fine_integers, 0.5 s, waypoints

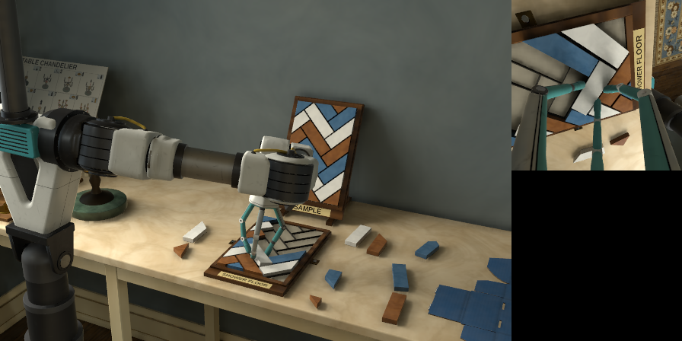R 407 -369 34, -14 10 -99, -73 66 17, 34, tips 0 -32 200, 15 12 198, -16 11 197. Base. Camera -964 -1072 916, 82 42 -38, 46 -89 0
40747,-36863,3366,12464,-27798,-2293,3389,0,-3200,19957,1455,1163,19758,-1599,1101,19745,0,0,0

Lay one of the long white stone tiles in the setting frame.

40796,-36881,3598,12476,-27801,-2282,4105,0,-3603,19984,1780,1359,19778,-1844,1275,19762,-2,-17,2
